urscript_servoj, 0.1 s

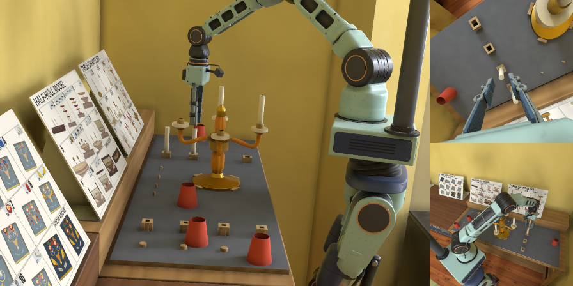R joints 34 50 21 79 -20 54 -9, 583 -208 962, 0 0 -100, -3 100 0, 39. Torso joints 439. Base. Camera 8 1759 1418, 24 -94 -26, -96 -26 6
servoj([0.5906, 0.8776, 0.3743, 1.3792, -0.3549, 0.9511, -0.1589])
rq_move(182)
set_torso([0.439])
set_base([0.000, 0.000, 0.0000])

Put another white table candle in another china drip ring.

servoj([0.5882, 0.8873, 0.3706, 1.3798, -0.3574, 0.9404, -0.1572])
